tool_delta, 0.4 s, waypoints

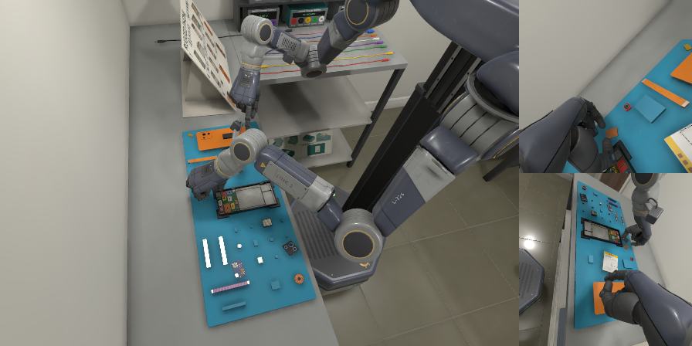R 5 626 678, 7 98 17, -34 19 -92, 0, tips 33 78 94, 29 110 122, 5 40 64, -10 37 59, -22 38 55. L -110 687 414, 1 100 -1, 100 -1 6, 8, tips 17 -31 106, 18 -64 108, 6 -44 74, -10 -40 66, -21 -39 59. Base. Camera 1518, 4 82 57, 100 -5 0

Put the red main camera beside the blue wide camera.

R497477502501500501500t500500500i499499500m500499500r500500500l500500501 L546467504501501487500t500500500i500500500m500500500r500500500l500500500 B500500500
